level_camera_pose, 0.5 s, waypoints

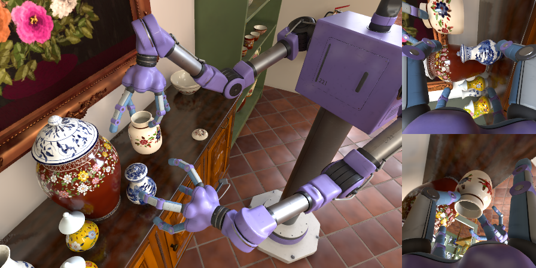R -196 515 613, -18 95 -26, 82 0 -57, 62, tips 0 -41 178, 129 0 171, 0 41 178, -116 0 177. L -106 633 403, -83 19 52, 50 67 55, 166, tips 0 93 179, 92 0 179, 0 -92 179, -92 0 179. Camera 1701, 0 69 72, 100 0 0
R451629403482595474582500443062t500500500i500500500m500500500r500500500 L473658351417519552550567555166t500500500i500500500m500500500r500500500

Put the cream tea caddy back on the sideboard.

R450651445476595480565500424048t500528487i501500500m498459478 L469670358413521545545569556166
